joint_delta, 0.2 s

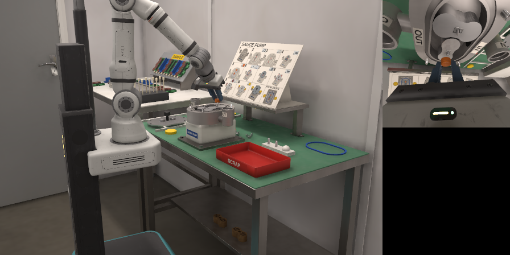R joints 19 -4 139 54 32 89, 455 -39 195, 50 27 -82, -47 88 0, 23. Torso joints 420. Base. Camera -307 -1525 529, 38 89 -27, 92 -40 -2

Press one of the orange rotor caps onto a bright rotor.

R493504515537486466490 B500500500
